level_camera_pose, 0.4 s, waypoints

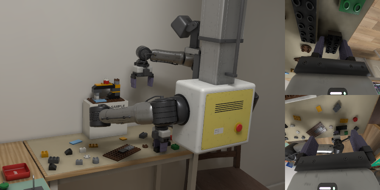R 18 424 1919, 0 100 0, 85 0 52, 94. L 128 714 1751, 0 100 0, 54 0 -84, 45. Base. Camera 734, 1 24 97, 100 -5 0
R504606730500600500585500552094 L532679688500600500554500416045 B500500500

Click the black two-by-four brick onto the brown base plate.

L532679688500600500554500416005
